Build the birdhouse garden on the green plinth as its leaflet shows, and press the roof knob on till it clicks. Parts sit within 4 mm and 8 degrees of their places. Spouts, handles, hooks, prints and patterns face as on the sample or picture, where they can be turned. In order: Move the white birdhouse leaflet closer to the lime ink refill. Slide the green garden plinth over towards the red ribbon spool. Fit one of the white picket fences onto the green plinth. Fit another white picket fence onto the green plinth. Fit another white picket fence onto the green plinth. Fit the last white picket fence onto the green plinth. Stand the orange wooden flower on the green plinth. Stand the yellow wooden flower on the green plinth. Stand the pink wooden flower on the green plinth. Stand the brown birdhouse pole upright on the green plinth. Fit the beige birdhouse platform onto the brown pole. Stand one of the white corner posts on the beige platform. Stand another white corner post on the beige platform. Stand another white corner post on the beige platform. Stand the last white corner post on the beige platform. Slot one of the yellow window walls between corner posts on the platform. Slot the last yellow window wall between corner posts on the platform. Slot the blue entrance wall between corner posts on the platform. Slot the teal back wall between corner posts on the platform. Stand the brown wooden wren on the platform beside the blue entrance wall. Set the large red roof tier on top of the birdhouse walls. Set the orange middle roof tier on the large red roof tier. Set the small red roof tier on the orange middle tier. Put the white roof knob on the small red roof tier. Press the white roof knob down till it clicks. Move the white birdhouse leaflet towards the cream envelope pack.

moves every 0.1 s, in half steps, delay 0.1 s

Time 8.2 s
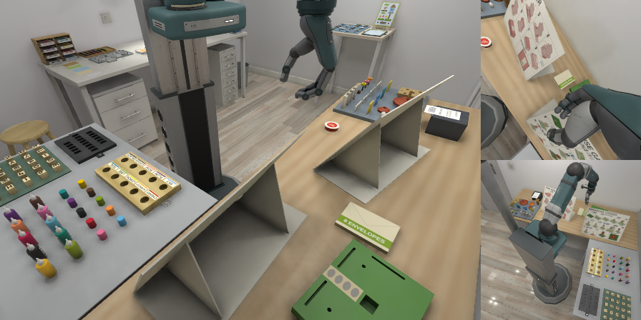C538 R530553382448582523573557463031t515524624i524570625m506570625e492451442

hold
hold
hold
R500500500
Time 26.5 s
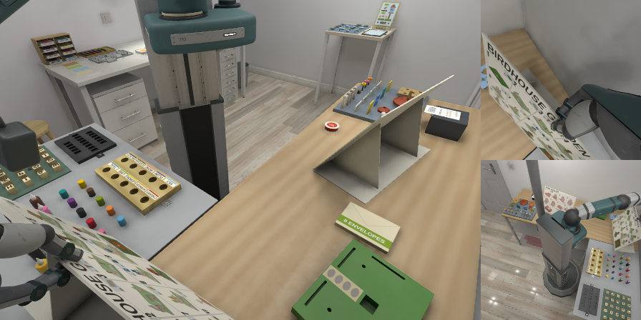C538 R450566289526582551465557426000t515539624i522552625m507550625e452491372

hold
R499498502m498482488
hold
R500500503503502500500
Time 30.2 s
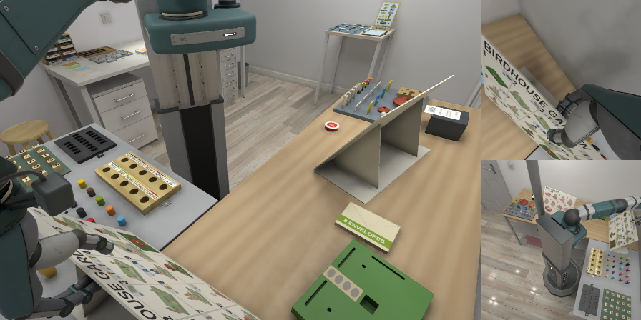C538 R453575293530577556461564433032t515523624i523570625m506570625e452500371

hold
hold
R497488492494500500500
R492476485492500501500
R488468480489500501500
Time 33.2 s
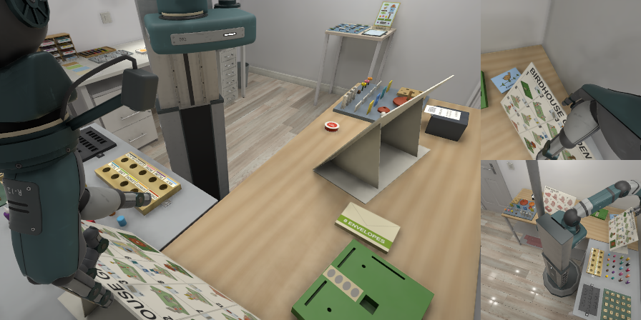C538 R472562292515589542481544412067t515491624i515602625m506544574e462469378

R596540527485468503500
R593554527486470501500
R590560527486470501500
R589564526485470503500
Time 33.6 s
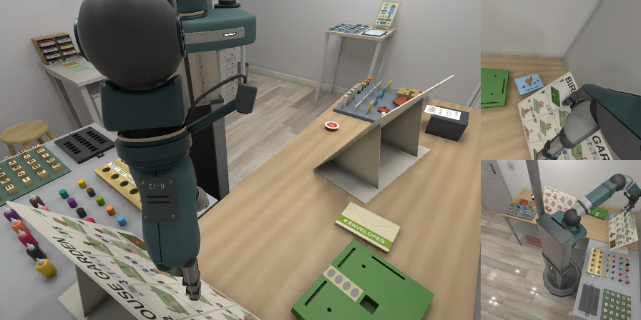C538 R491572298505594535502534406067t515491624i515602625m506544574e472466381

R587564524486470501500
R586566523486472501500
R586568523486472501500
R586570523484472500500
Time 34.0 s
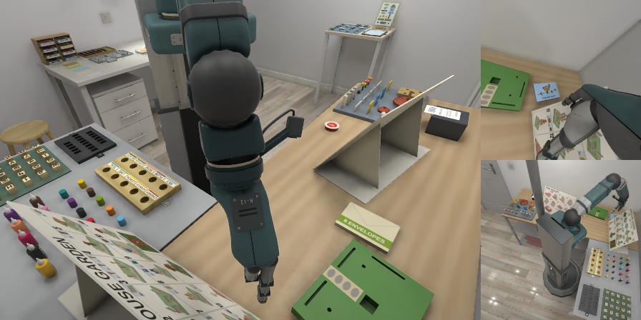C538 R508587302497597525522525406067t515491624i515602625m506544574e481471380

R586568523483472501500
R587566524484472500500
R587566524484472500500
R586568523484472500500
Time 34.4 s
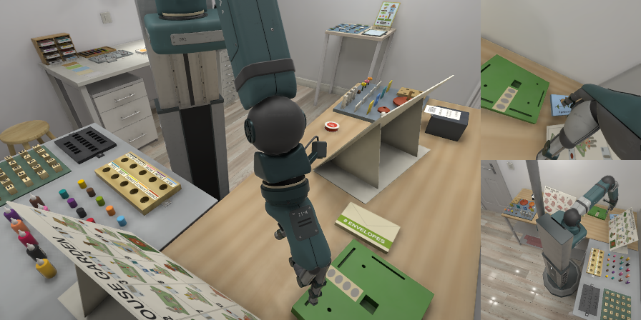C538 R526601306492599512541515410067t515491624i515602625m506544574e491481380

R584568525484472500500
R584568525484474500500
R580566524484476500500
R570560520486478498500
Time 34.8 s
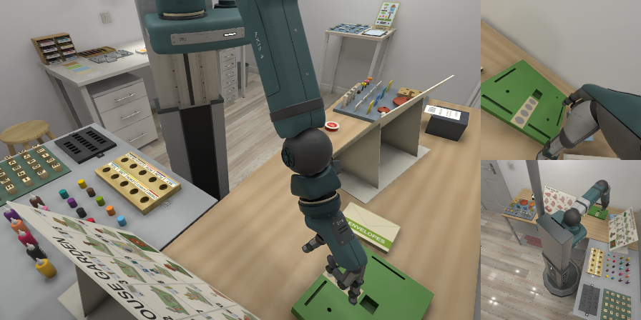C538 R543615311490600500558505419067t515491624i515602625m506544574e501494382

R555550516487482500500
R535538511493488499500
R519526508
R510514503498498499500
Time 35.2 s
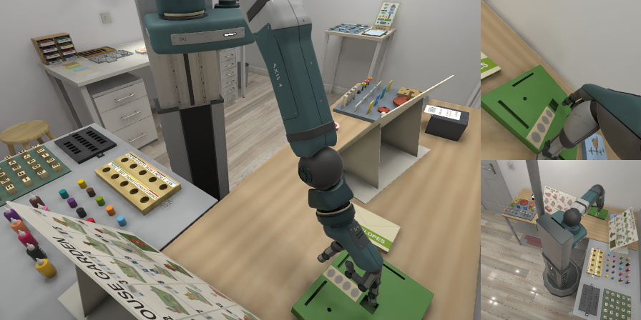C538 R551624313491599493565501424067t515491624i515602625m506544574e505503384

R506506502
hold
R500500500
hold
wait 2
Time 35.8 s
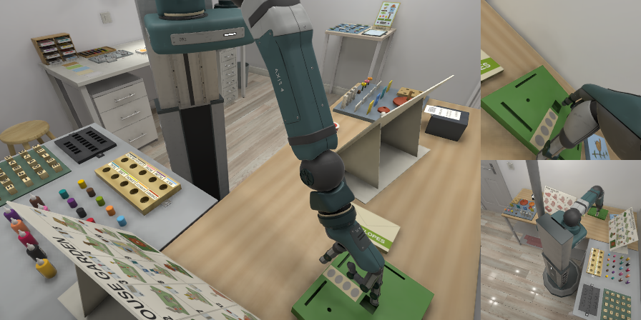C538 R552625313491599493565500424067t515491624i515602625m506544574e505504384

R500516506500498500500
R502534510
R502538507
R500530503
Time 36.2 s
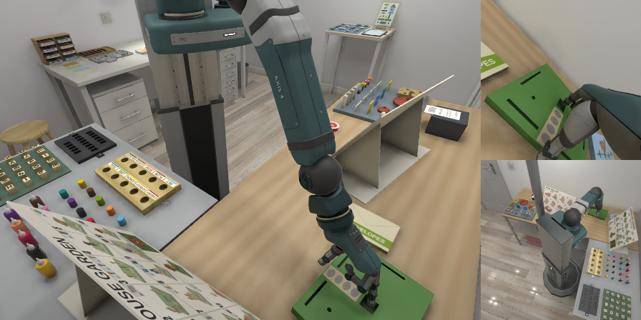C538 R553630314491599493566500425067t515491624i515602625m506544574e505509385

R499518502
hold
hold
R500500500
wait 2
Rt501506500i500495500
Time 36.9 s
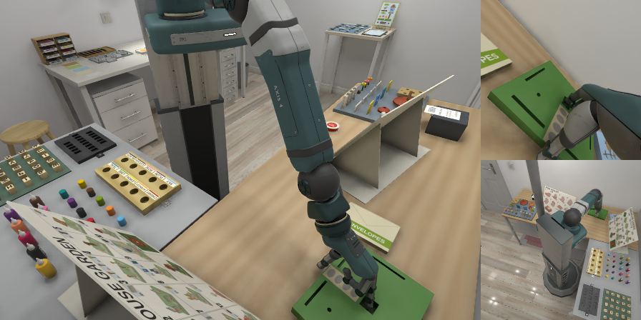C538 R552633315491599493566500425067t515491624i515602625m506544574e505512385

hold
Rt500505500i500495500
Rt500505500i500495500
Rt500506500i500494500
Rt500501500i500495500
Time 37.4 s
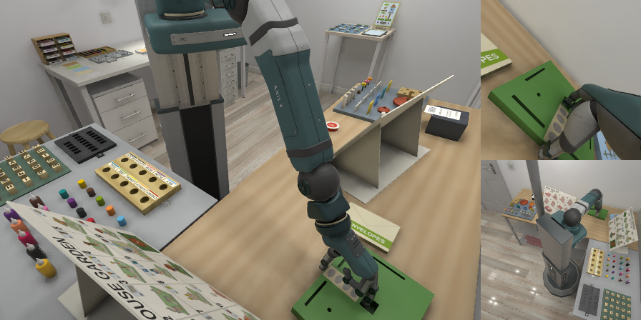C538 R552633315491599493566500425056t516498624i515594625m506544574e505512385

Rt500507501i500493501m500500499
Rt500516501i500486501m500500497
Rt500523501i501479501
Rm500500497
Rt500523500i501478500m500500497
Rt501523500m500500497
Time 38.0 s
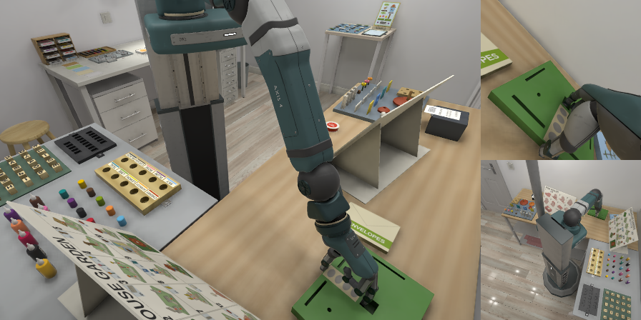C538 R552633315491599493566500425054t515500624i515593626m506544571e505512385

Rm500500497
hold
Rm500500497
hold
Rm500500497
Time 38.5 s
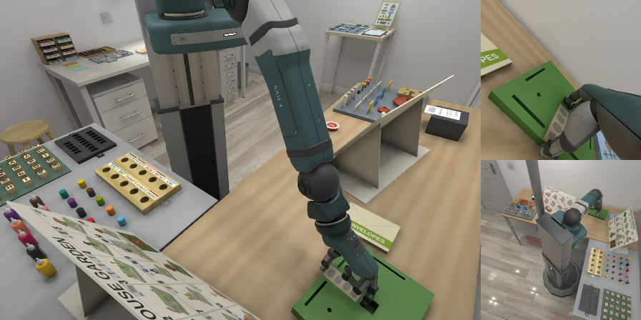C538 R552633315491599493566500425054t515500624i515593625m506544566e505512385

R492500506
R479500519499500502500m500501498
R466500534
R458500543499500502500t500519500m500501498
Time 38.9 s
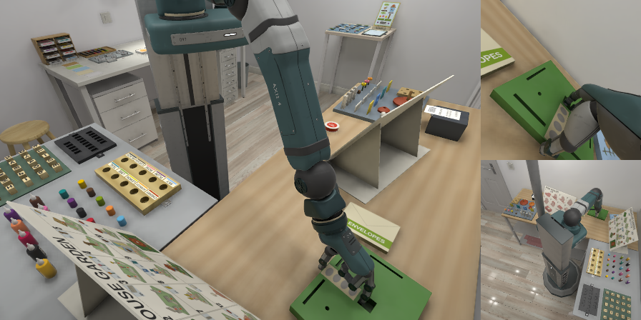C538 R549633318491599492566500425053t515502625i515595625m506544564e505508384

R455500543
R455500543499498502500
R455500543499498502500
R457500545499500502500
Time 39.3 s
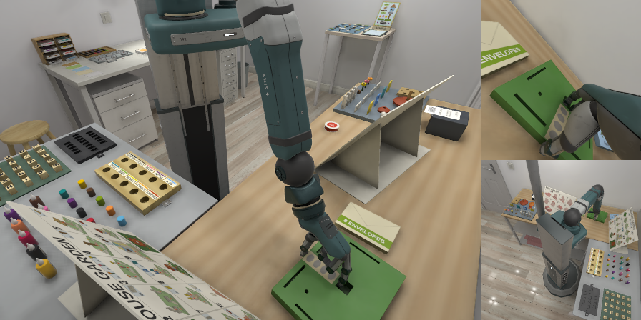C538 R541633326490599490567500425053t515502625i515595625m506545562e504501383

R457500545499500502500
R455500543
R455500543500500503500
R455500543499498504500
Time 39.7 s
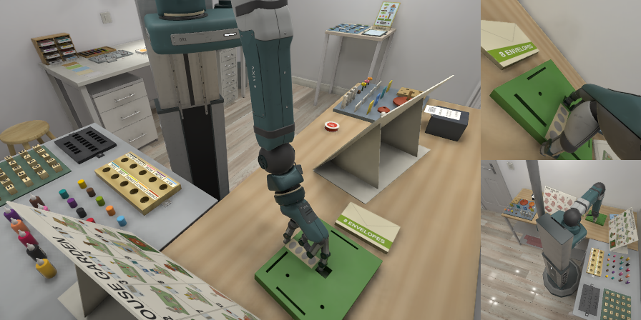C538 R532633335488599490567500425053t515502625i515595625m506545562e502496383

R457500545
R457500545499500502500
R457500545499500502500
R455500543497500503500
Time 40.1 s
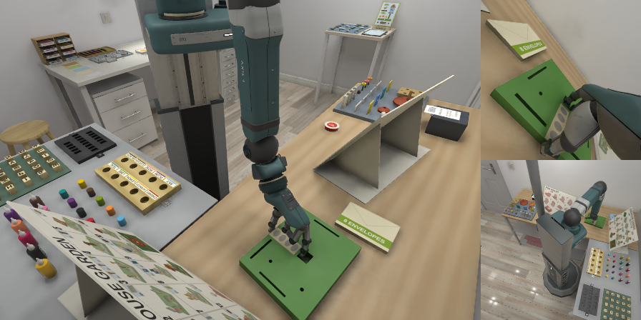C538 R524633343487598488567500426053t515502625i515595625m506545562e501493382

R455500546497498503500
R457500547497498503500
R460500547497498503500
R461500548499496504500
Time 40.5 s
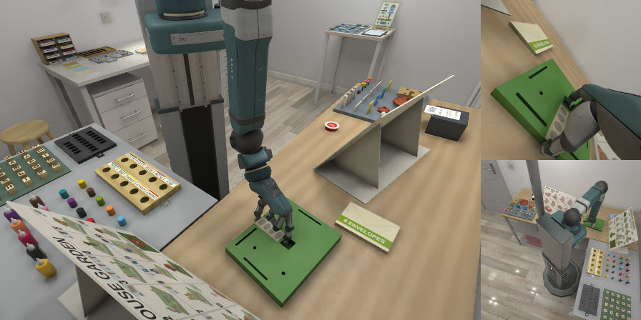C538 R515633352485598486568499427053t515502625i515595625m506545562e499492382

R460500550498496506500
R461500551496496505500
R466500552497496503500
R470500556497494503500
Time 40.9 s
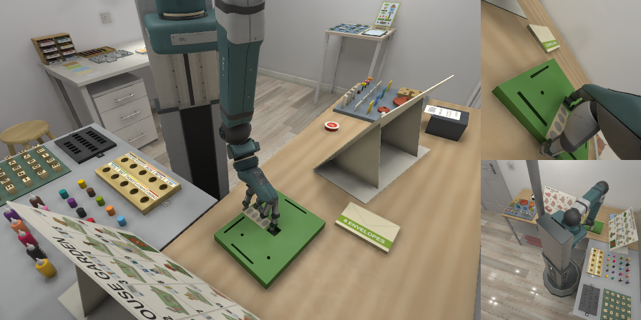C538 R508633361483597483570500429053t515502625i515595625m506545562e498493381

R475500557497494503500
R478498560497492503500
R478500560497492503500
R478500560497492503500
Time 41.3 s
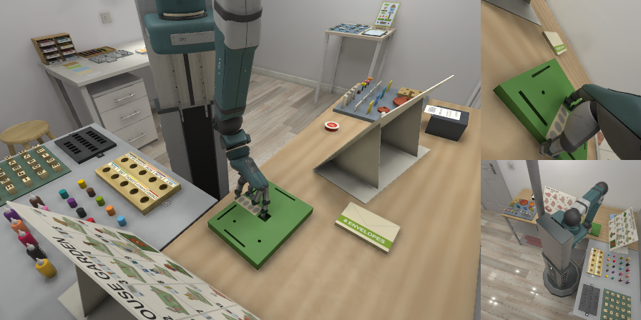C538 R503633373482596480573500432053t516502625i514595625m506545562e499495381

R483500559499494502500
R489498562500494500500
R498498561503494497500
R506498561505496497500
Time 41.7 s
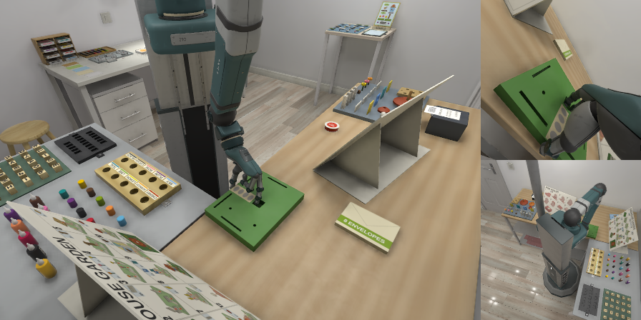C538 R501633384483596480576500435053t515502625i514595625m506545562e502498382

R512498560507496495500
R515498560505496494500
R513498556505496494500
R512500547507496495500
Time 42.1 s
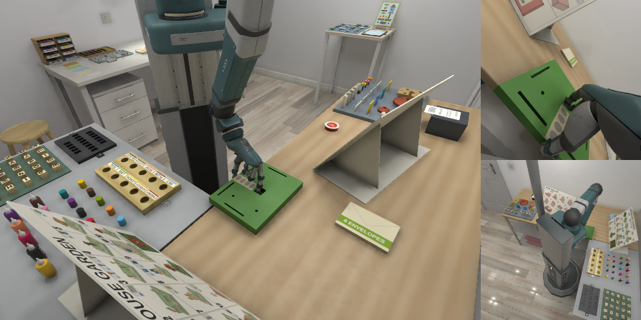C538 R503633395487598484577500436053t516502625i514595625m506545562e508501386

R508498533
R506498518t499519500i503475501
hold
hold
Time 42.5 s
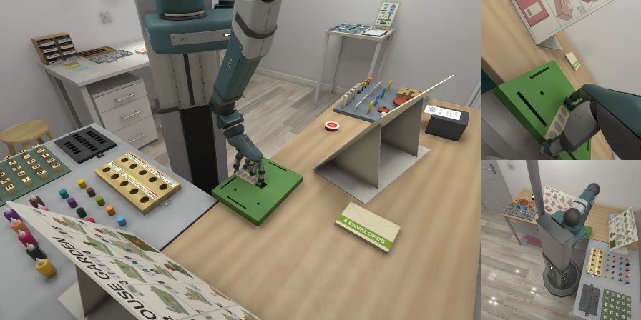C538 R504633399488598486577500437053t516501625i514594625m506545562e511502388

hold
R510500522501496498500
R519498540504492495500
R524498552507492495500
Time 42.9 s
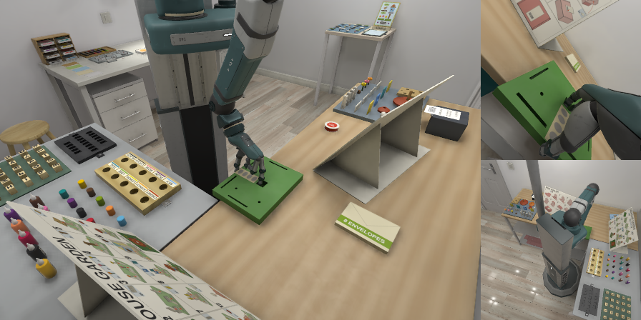C538 R505633403490599487579500438054t515501625i513594625m506545562e514503391

R527498555508492494500
R530498554511494493500t498521500i504477500
R535500551512496492500
R539498549513498490500
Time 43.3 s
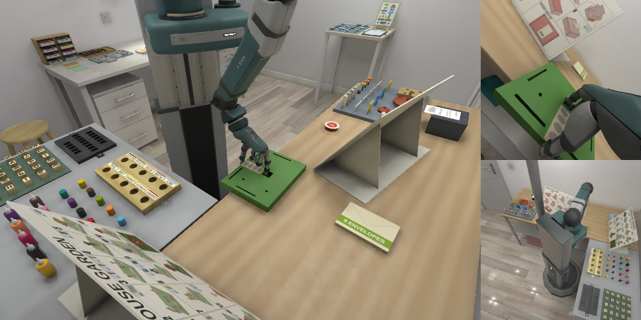C538 R511633413495600494581500441054t515500625i514593625m506545562e523504399

R542498549513498490500
R542500549513498490500
R541500548513498490500
R542498549515500489500
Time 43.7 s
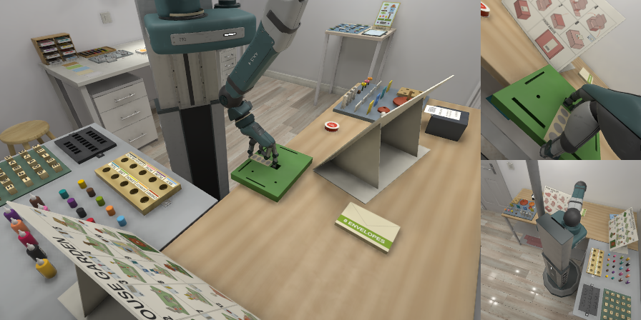C538 R519633422502600503581500441054t513500624i514593625m506545562e531504409

R542500549515500489500
R542500549515500489500
R541500551515500489500
R541500551516502487500
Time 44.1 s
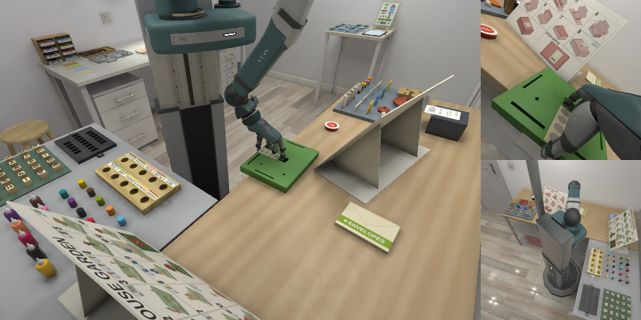C538 R526633431510599513579501439054t512500624i514593625m506545562e537504420

R542500549516502487500t503521500
R543500548515502486500
R545500546515500486500
R545500546515500486500
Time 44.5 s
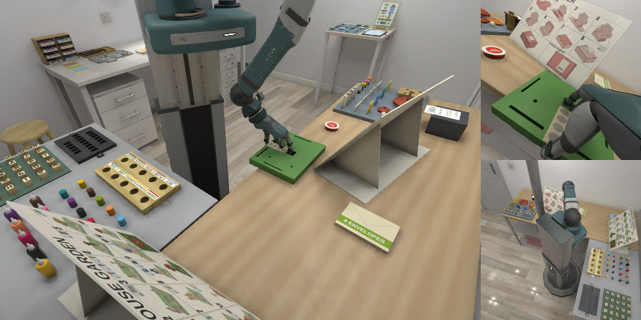C538 R535633441518596523578500437054t512500624i514593625m506545562e541506431

R545500546516502487500
R543500545516502487500
R543500545515502486500
R543502545516502485500
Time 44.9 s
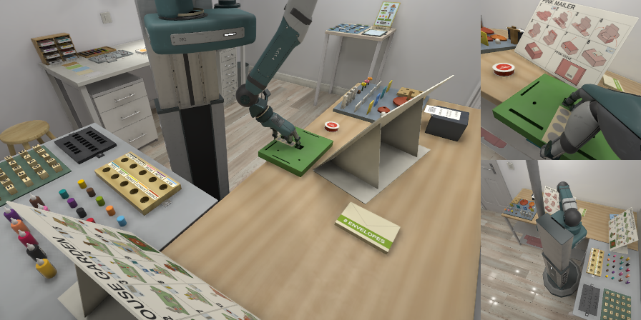C538 R543633449527591533577500436054t513500624i514593625m506545562e543507441

R543502545516502485500
R539500541513500488500
R531500534512500489500
R519500521t503522500i502478500
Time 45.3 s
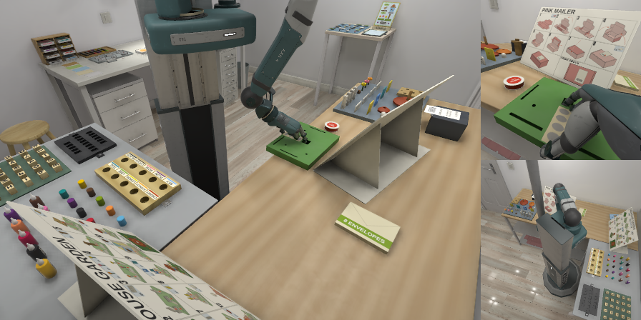C538 R551633457535584541575501434054t513500624i514593625m506545562e544509448

R509500511
hold
hold
hold
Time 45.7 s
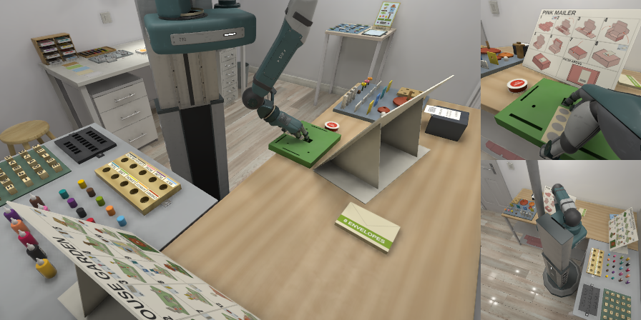C538 R552633458536584542575500434054t514500624i514593625m506545562e544509449

hold
Rt502517501i502483501
Rt500506501i500494501
Rt500499500i500501500
Rt500497500i500503500
Rt500495500i500505500
Rt501493499i501508499m500499505
Rt501495500i501508499m500499506
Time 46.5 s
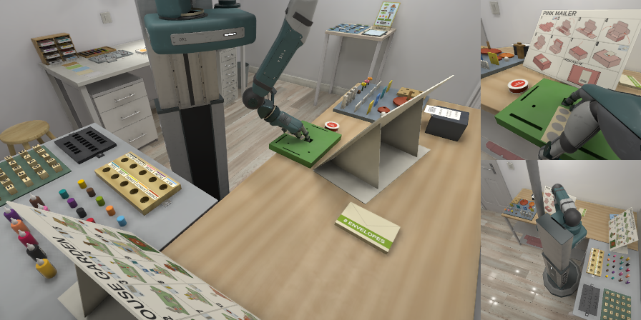C538 R552633458536583542576500435062t514495624i514598625m506545562e544509450

Rm500501507
Ri501503499m500500506
Ri501501499m500500505
Rm500499504
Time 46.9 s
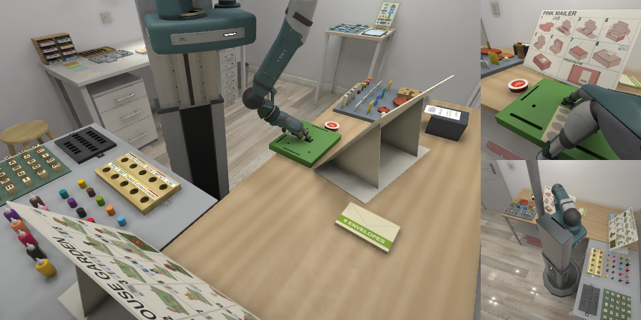C538 R552633458536583542576500435068t515491624i515604624m506544571e544509450

Ri501500500
Ri500498501
hold
Ri499497501
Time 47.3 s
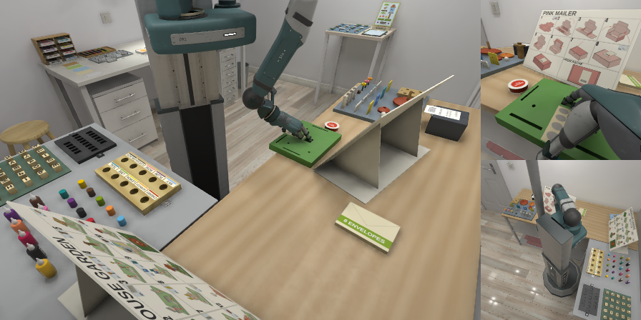C538 R552633458536583542576500435068t515491624i515603624m506544574e544509450

Ri500498501
hold
R500496500
R500480500
R500462500
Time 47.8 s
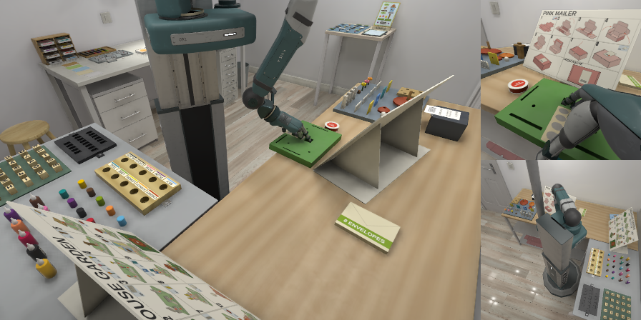C538 R552632458536583542576500435067t515491624i515602625m506544574e545508450

R500456500
R499462502
R499478502
hold
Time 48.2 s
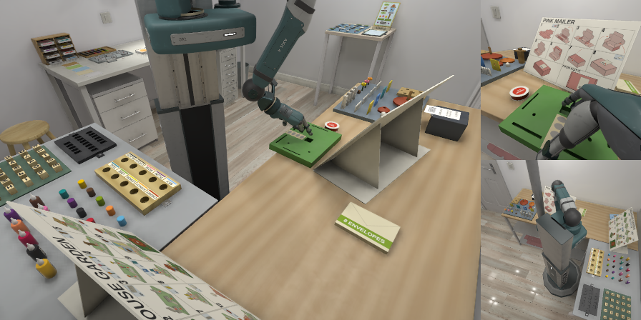C538 R552624458536583542576500435067t515491624i515602625m506544574e545500450

R500500500
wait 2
Ri500501500m500500501
Ri502502500m499501512
Rt500498500i505503500m499513534
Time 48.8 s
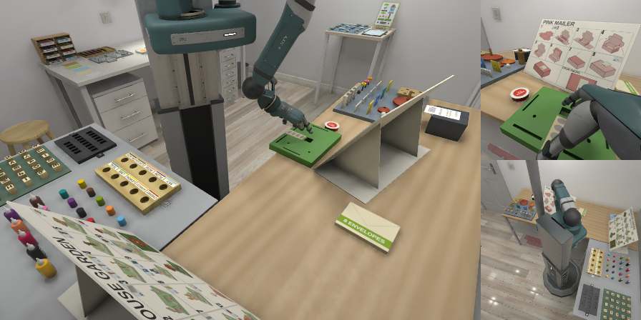C538 R552623458536583542576500435067t515491624i516603625m506543577e545500450

Rt500497499i507503499m499544547
Ri507502500m501558538
Ri504502499m501549517
Ri502503499m501526502
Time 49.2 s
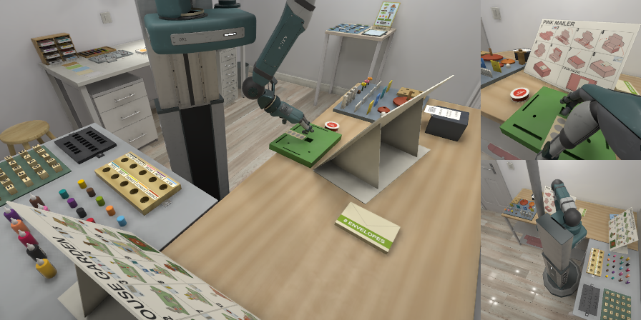C538 R552623458536583542576500435096t515488623i523604625m506596626e545500450

Rm501510500
Rm500504500
hold
R503494503t500515501i500486501m500489499
R509488505t500516501i500485501m500488499
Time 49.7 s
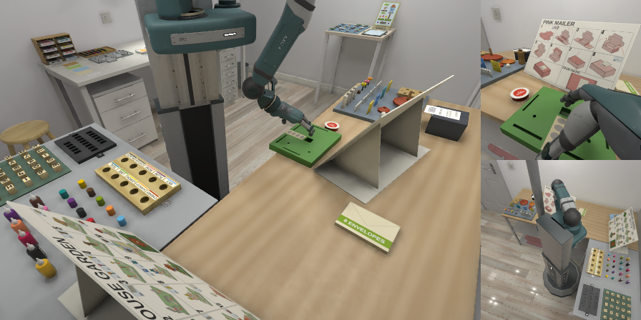C538 R552623458536583542576500435096t515488623i524606624m506606626e545500450

R507490504t500514501i500487500m500488500
R502496501500500500500t500512500i500489500m500487501
Rt500513500i500488500m500487500
Rt500513500i500487500m500488500
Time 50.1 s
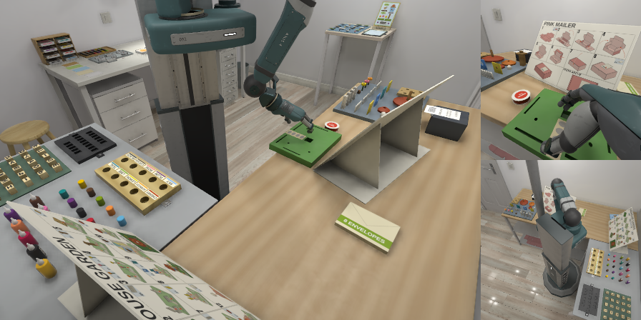C538 R553622459536583542576500435066t515507625i524587625m506589626e545498450

Rt500511500i500488500m500488500
Rt500509500i500488500m500488500
Rt500509500i500488500m500488500
Rt500509500i500488500m500488500
